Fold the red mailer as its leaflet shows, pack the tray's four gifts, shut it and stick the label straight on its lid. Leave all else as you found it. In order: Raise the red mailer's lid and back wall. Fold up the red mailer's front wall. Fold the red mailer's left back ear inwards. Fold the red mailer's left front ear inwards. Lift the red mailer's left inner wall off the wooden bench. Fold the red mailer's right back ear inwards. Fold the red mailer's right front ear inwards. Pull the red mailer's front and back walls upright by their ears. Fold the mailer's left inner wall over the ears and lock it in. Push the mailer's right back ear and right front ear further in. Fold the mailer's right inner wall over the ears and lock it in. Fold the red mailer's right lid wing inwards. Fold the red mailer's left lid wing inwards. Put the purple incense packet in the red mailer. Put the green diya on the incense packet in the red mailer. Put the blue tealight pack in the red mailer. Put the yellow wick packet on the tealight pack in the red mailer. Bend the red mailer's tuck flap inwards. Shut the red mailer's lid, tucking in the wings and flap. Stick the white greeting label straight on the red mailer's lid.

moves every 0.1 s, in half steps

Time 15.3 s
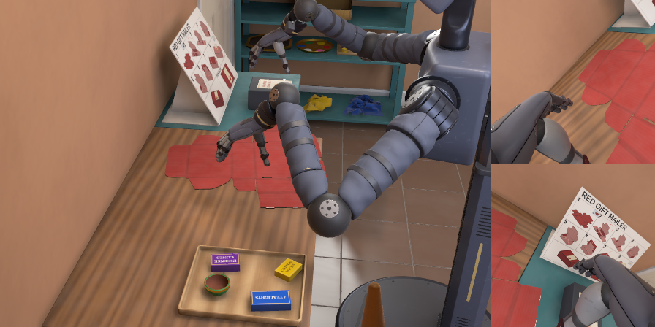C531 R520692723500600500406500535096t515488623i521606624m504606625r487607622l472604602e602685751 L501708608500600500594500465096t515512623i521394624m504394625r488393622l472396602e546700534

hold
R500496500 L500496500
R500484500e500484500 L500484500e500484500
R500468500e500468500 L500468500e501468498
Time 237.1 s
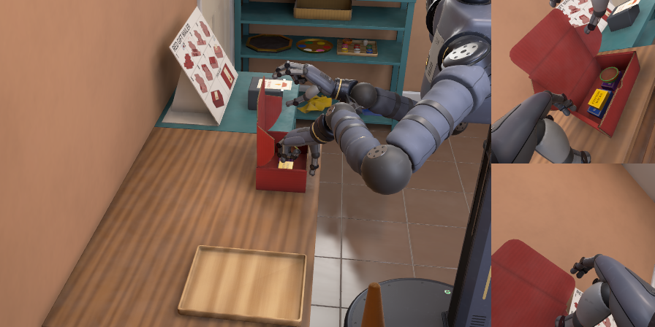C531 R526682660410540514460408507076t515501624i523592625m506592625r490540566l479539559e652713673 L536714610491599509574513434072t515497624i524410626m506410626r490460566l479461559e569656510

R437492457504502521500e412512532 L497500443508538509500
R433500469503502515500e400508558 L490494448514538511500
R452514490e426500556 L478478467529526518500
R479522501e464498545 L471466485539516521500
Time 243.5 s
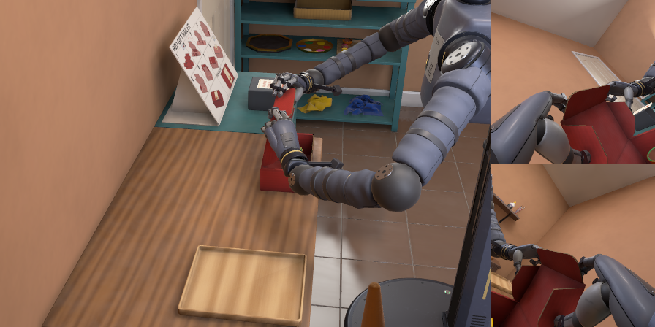C531 R527697667449540424482409464074t516502624i524592625m506589625r490540566l479539560e620676747 L522697624468540586510592461072t515496624i524407625m506410626r490460566l479461559e574668512

R529516495503500525500t499512501i500491501m500494500r500500497l501500497 L527516499503500525500e509512502
R532518495502500520500t499508501i500493501m500497500r500500497 L532518498502500520500i500504500
R533520494503500518500t500505500r500500497l501500497 L535520498500500516500i500504500
R536524493505502517500t501501500r500500497 L538522497497500516500t501500500
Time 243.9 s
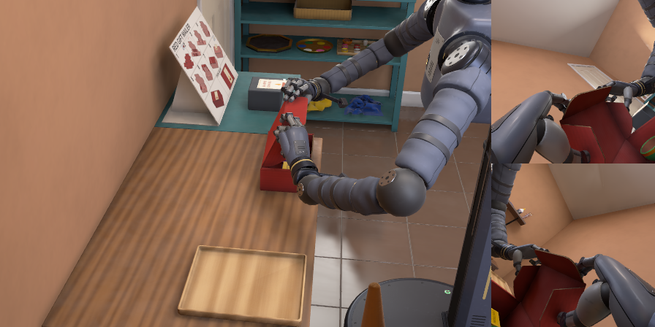C531 R533700666442533425497408462065t514508625i524591626m506586625r490540563l479539557e624680746 L528701623462533586495592462071t515496624i524409625m506410626r490460566l479461559e577671512

R538526492507502513500t502499500i499495500m500501500l500501498 L538524500497498516500t501500500
R537528489511502512500t502498500i499497500r500501499 L538526500493498515500i500504501
R537530489515504510500t502498500l500501500 L537528502487496513500
R537532486518506507500m500501500r500501501l500500501 L537530504484494510500
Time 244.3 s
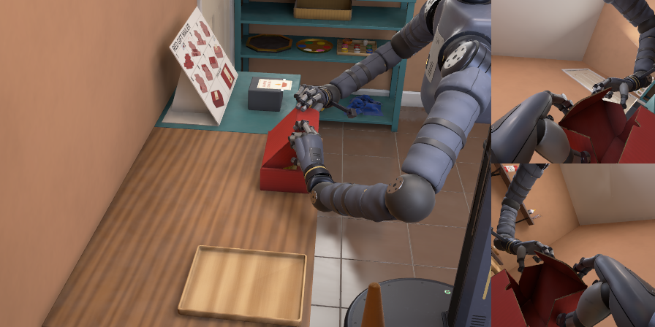C531 R541706665437533429505411455067t514505625i523589625m506587625r490541561l479540555e631681746 L536706623456533584485589457071t515497624i523411626m506410626r490460566l479461559e582673510

R534530484524510502500t501499500r500500502l500500502 L535530508478490508500
R531526484527510499500i501499500 L531526509475488506500i500501500
R518514491518506499500t501500500r500500502l500500502 L519514505483494502500
R505504497 L506504502494498501500i501500500
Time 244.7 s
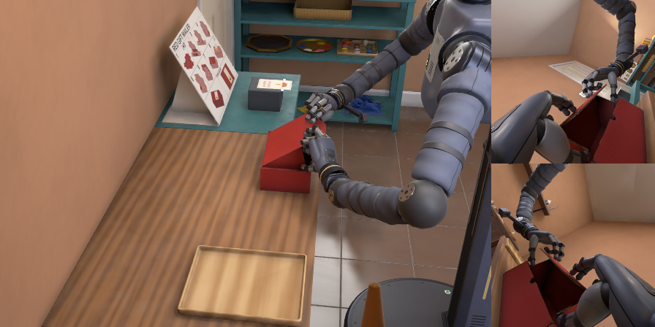C531 R547711662433543440502420440068t513504625i524588625m506587625r490541563l479540557e636679748 L543712624450543575484581443070t515496624i523412626m506410626r490460566l479461559e587675508

Lt501500501
Rt503499500i500499500 Li501500500
R497502500r500499501 L497502500e497508497
R483502502 L485502503i500499500e492508501
